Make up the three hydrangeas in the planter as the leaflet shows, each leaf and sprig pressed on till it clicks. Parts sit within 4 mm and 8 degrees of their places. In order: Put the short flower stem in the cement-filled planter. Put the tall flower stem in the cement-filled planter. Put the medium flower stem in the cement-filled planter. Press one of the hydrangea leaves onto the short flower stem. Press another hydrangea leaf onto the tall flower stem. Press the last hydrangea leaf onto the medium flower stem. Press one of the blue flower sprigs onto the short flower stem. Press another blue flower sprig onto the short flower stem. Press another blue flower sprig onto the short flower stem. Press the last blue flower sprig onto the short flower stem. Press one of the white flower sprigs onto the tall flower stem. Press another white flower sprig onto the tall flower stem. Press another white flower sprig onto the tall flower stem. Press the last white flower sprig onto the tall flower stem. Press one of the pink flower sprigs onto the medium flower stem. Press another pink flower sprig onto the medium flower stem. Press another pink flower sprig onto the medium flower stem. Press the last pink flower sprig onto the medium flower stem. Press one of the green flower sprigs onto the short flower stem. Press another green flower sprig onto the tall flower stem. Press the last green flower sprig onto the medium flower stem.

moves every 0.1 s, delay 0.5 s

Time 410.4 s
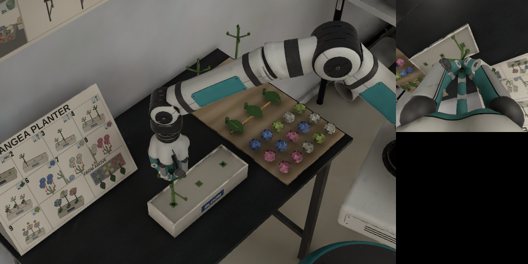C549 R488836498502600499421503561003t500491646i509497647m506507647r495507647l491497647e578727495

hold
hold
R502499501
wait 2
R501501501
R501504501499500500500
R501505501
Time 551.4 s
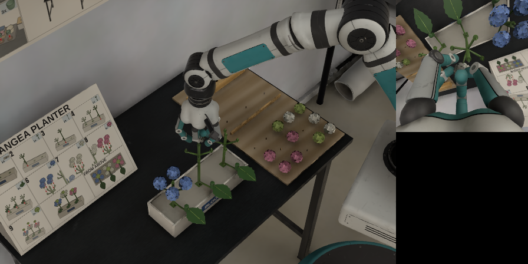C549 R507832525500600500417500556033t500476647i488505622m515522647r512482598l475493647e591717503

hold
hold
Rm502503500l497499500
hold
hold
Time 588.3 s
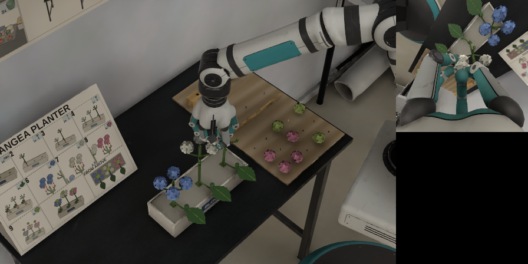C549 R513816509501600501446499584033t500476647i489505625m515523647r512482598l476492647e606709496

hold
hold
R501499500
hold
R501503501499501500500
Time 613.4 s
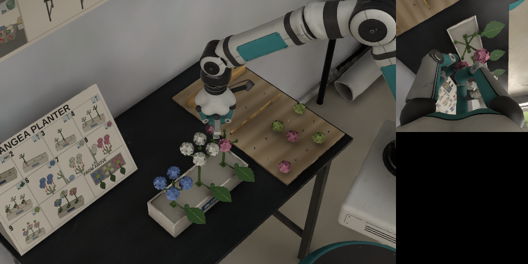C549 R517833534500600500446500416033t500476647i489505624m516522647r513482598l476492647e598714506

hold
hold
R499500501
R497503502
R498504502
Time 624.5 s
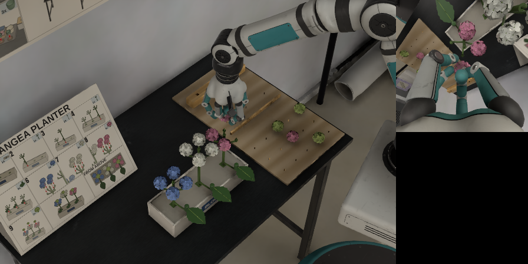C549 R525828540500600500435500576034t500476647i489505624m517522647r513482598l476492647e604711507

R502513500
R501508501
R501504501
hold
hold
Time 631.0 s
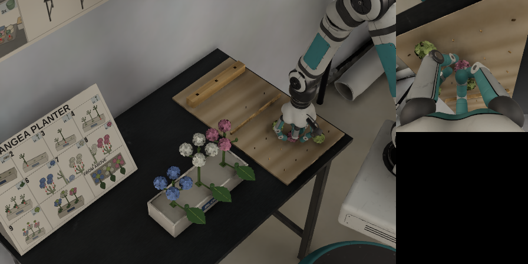C549 R581879564500600500412500547036t500476647i490506624m518525647r513482598l471491647e604722535

hold
R501499500m498498500l504502500
Rl503501499
Rl503501499
Rm498498499l504502498
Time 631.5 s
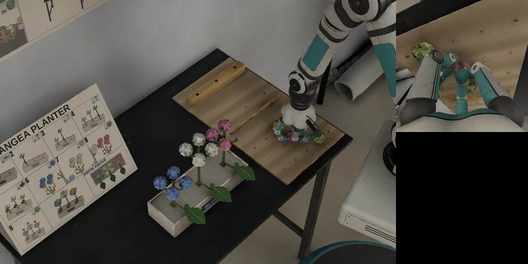C549 R581880564500600500412500547035t500476647i490506624m518524647r513482598l472491647e604722535

Rm498497499l505503498
Rm497496498l506503498
Rm496495498
Rl505503498
Rm495496498
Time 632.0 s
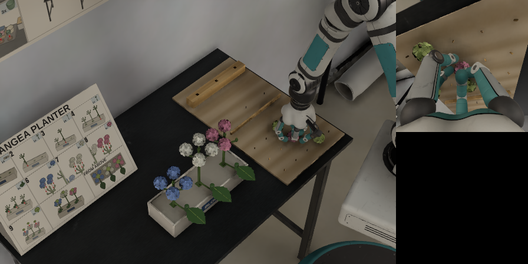C549 R581880564500600500412500547034t500476647i490506624m517523647r513482598l475491647e604722535

R501497500
R500487500
R499476499
R494471495500496500500
R488471490500491500500
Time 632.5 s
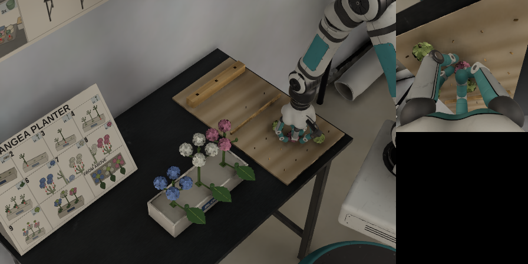C549 R581880564500600500412500547033t500476647i490506624m517522647r513482598l477492647e604722535

R480472485500485500500
R475472482500482500500
R473472481500481500500
R473472481500481500500
R473472480499480500500
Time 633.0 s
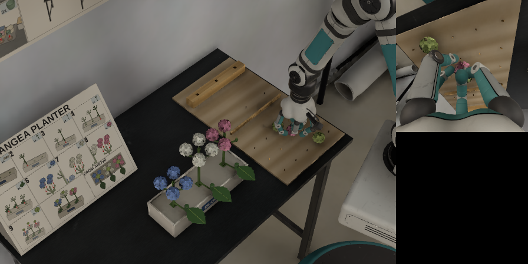C549 R579870563500600500410500543033t500476647i490506624m516522647r513482598l477492647e608717530

R473472480499480500500
R473472481499481500500
R474472481499481500500
R473472481500481501500
R473472481500481500500
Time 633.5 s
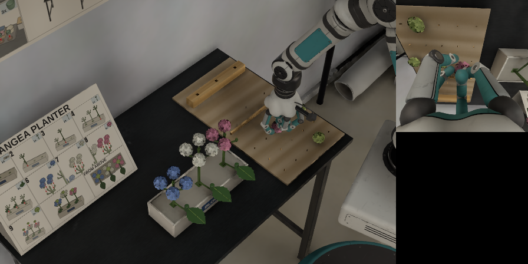C549 R565855554500600501401500511033t500476647i490506624m516522647r513482598l477492647e610711516

R473472481499481500500
R474473481499481500500
R476474482499482500500
R479478485499484501500
R486488490500489501500
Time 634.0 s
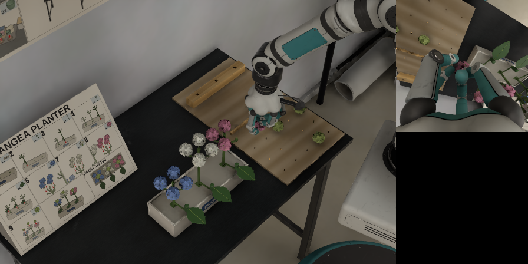C549 R548839542501600501404501472033t500476647i490506624m516522647r513482598l477492647e613707506

R493498494500494500500
R498501498
R500500500
hold
hold
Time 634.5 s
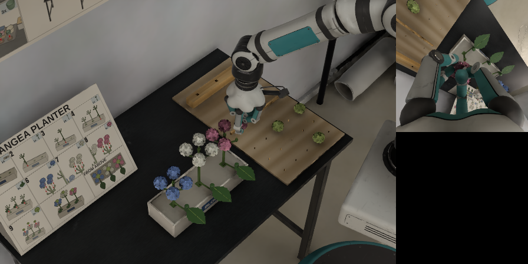C549 R536828534500600500416500446033t500476647i490506624m516522647r513482598l477492647e613707503

R502508500499500501500
R502516501499501501500
R502519501
R501516500
R501513500
R502508500
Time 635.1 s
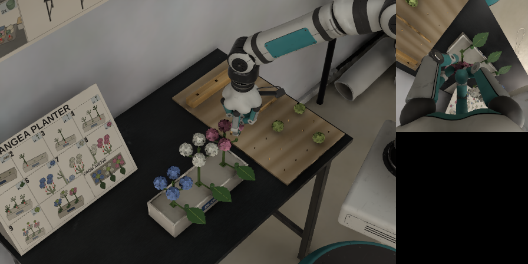C549 R534828533501600500418501443033t500476647i490506624m516522647r513482598l477492647e612707502

R502503501
hold
hold
hold
R501491500
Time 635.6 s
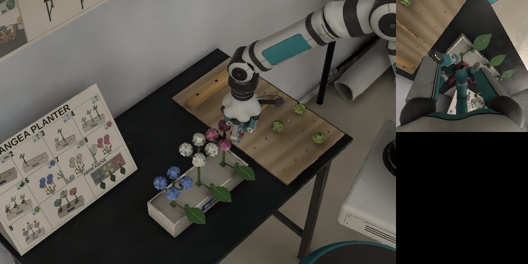C549 R534837533500600500417500444033t500476647i490506624m516522647r513482598l477492647e607709505

R502484500
R504485503
R508494507
R513510512
R518523516
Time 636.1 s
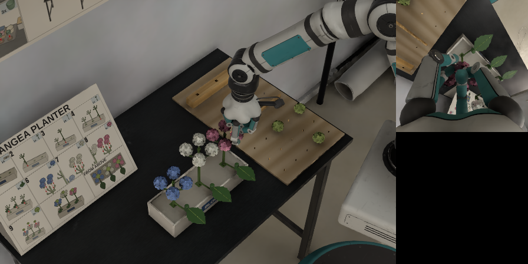C549 R534837533500600500417500444033t500476647i490506624m516522647r513482598l477492647e608709504

R522532520
R525536522
R526538523
R526538523
R525537523
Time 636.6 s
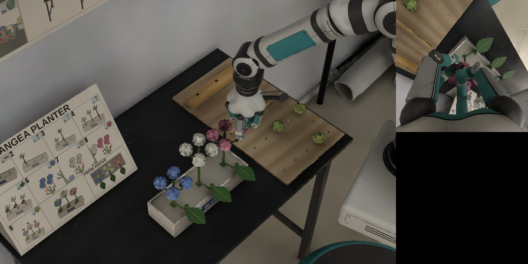C549 R538837537500600499417500444033t500476647i490506624m516522647r513482598l477492647e610708504

R526537522
R525536521
R522533519
R515528513
R507523506
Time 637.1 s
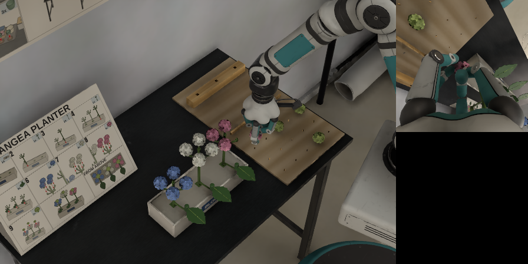C549 R552859550500600499417499444033t500476647i490506624m516522647r513482598l477492647e603714516

R502517501
R501513500
R501509500
R501506500
R501503500
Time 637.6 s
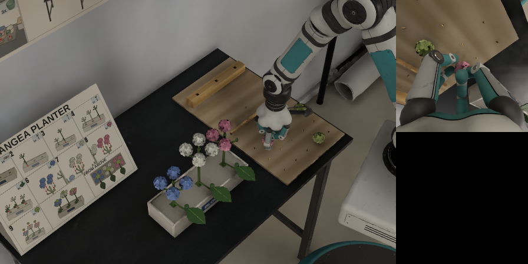C549 R561874558500600499417499444033t500476647i490506624m516522647r513482598l477492647e598721527

hold
hold
Rm502503500l497499500
hold
hold
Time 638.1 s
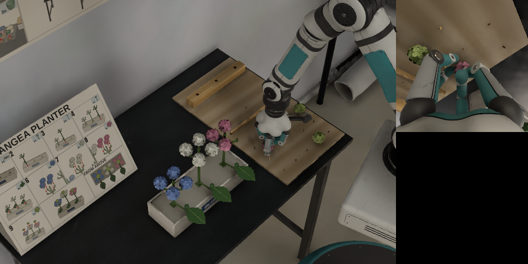C549 R561880558500600500417500444033t500476647i490506624m516522647r513482598l477492647e594725530

Rl497499500
Rl497499500
Rl497499500
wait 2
Rl499500500
hold
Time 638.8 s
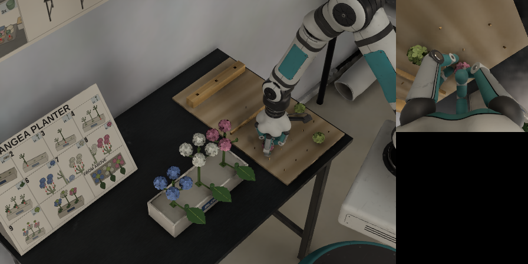C549 R561881558500600500417500444036t500476647i489507623m518525647r513482598l474491647e594725530

hold
R501491500
R501481500
R501476500
R501478500500499500500
hold
R501499500500499500500
R501503500
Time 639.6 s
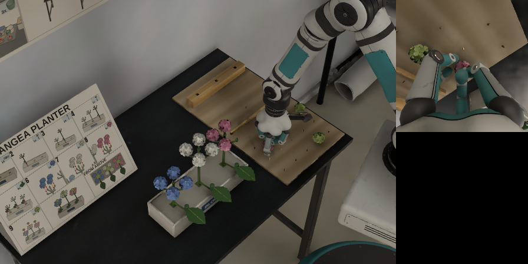C549 R561878558500600500417500444036t500476647i490506624m519525647r512482598l471490647e595724530

hold
hold
hold
R501507500
R500516499
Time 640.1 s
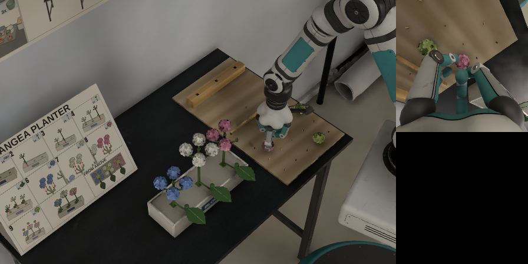C549 R562872558500600500418500442036t500476647i490506624m518525647r512482598l471490647e599720526

R500519499
R500515500
R501508500
hold
hold
hold
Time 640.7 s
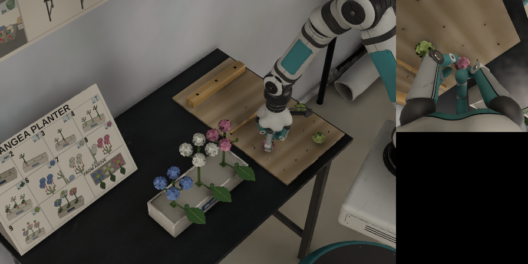C549 R562876557500600500418500442036t500476647i490506624m518525647r512482598l471490647e597722528

Rm497497500l503501501
hold
hold
Rl504502499
hold
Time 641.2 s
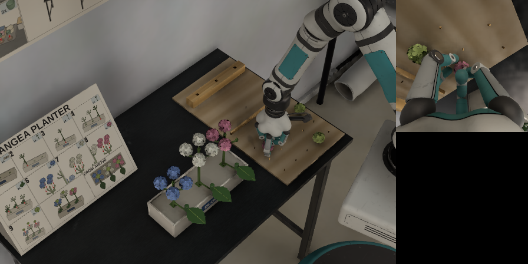C549 R561880557500600500418500442036t500476647i490506624m518525647r512482598l471490647e594725530

Rl504501499
Rm499498499l505502499
hold
Rm498497498l505503498
Rm497496498l505503498
Rm496496498
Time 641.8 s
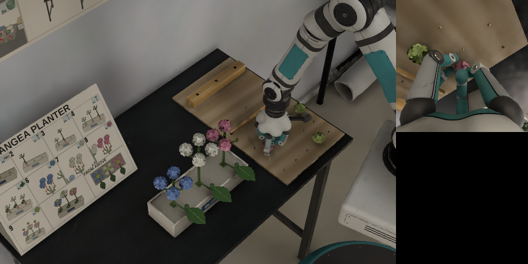C549 R561880557500600500418500442033t500476647i490506624m516522647r512482598l474492647e594725530

Rm495496498l504504498
R501497500
R501487500
R500475499
R493463493
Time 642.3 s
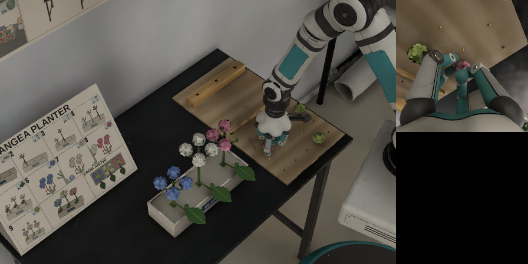C549 R561880557500600500418500442034t500476647i490506624m517522647r512482598l477492647e594725530

R485457485500501500500
R478455479
R476456477
R475456477
R475457477
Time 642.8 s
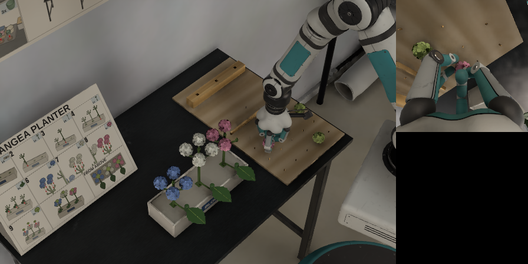C549 R561873557500600500418500443034t500476647i490506624m517522647r512482598l476493647e599719524

R475457477
R476457477
R478460479
R481465481500501500500
R486478487
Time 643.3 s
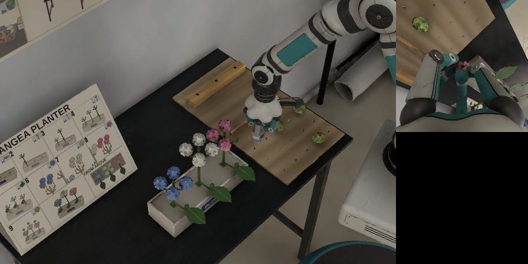C549 R550851547500600501418500443033t500476647i490506624m517522647r512482598l476493647e606711512

R492491492
R497498497
hold
hold
hold
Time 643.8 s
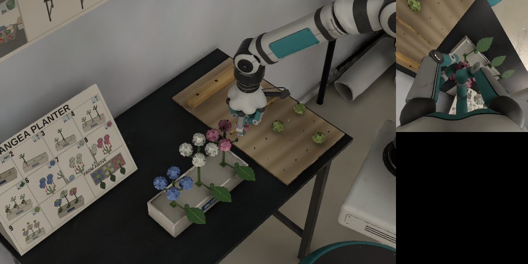C549 R537830536500600501417500444033t500476647i490506624m517522647r512482598l476493647e613707503

R502508501499500500500
R502516501
R502519501
R502517500
R502513500
R501508500
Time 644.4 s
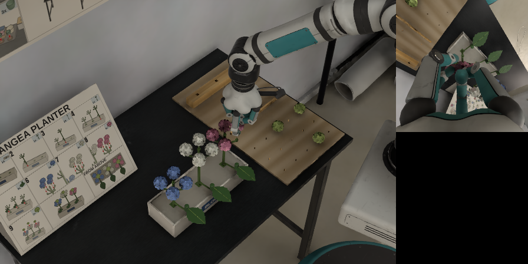C549 R534828533500600501417500444033t500476647i490506624m517522647r512482598l476493647e612707502

R501504500
hold
hold
hold
R502500501
